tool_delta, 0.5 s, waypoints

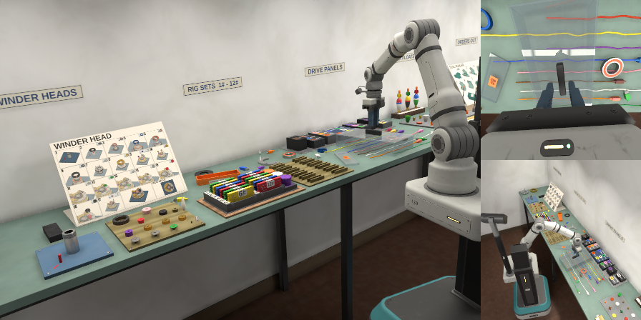R 586 398 1759, 0 100 0, 78 0 62, 30. Base. Camera 509, -2 28 96, 100 8 0

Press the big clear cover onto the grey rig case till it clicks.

R500502532500500498500 B500500500
